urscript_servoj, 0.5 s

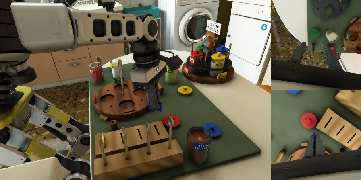R joints 116 36 -120 90 -77 75 82, 515 -211 89, 12 -8 -99, -56 -83 0, 3. L joints 124 49 -96 106 -63 102 -121, 385 202 233, 0 0 -100, 0 -100 0, 52. Torso joints 262. Base. Camera 464 -627 400, -1 85 -53, 100 -5 -8
servoj([2.0176, 0.6332, -2.0958, 1.5686, -1.3481, 1.3118, 1.4308]) # right
rq_move(249) # right
servoj([2.1672, 0.8498, -1.6838, 1.8540, -1.0963, 1.7827, -2.1075]) # left
rq_move(134) # left
set_torso([0.262])
set_base([0.000, 0.000, 0.0000])

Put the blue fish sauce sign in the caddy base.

servoj([1.9351, 0.5890, -1.9717, 1.5602, -1.3549, 1.2813, 0.7075]) # right
rq_move(255) # right
set_base([0.000, 0.000, -0.0002])
